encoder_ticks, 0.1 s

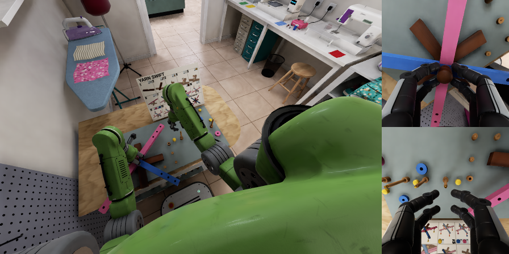R joints -10 -19 75 58 118 150 37, 474 -126 149, 0 0 -100, -2 100 0, 22, tips 18 -19 147, 18 19 146, -18 19 146, -18 -19 146. L joints -7 -30 59 88 110 159 165, 396 158 113, 0 0 -100, -67 -74 0, 21, tips 19 18 146, 18 -18 146, -18 -18 147, -18 18 146. Torso joints 659. Base. Camera 94 -28 779, 47 -21 -86, -42 -91 0
1930,1829,2901,2709,3391,3754,2472,22,18,-19,147,18,19,146,-18,19,146,-18,-19,146,1967,1707,2715,3053,3304,3859,3927,21,19,18,146,18,-18,146,-18,-18,147,-18,18,146,659,0,0,2048

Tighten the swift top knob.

1930,1829,2901,2709,3391,3754,2472,22,18,-19,147,18,19,146,-18,19,147,-18,-19,146,1967,1707,2715,3053,3304,3858,3926,12,19,13,146,18,-14,146,-18,-13,147,-18,14,146,659,0,0,2048
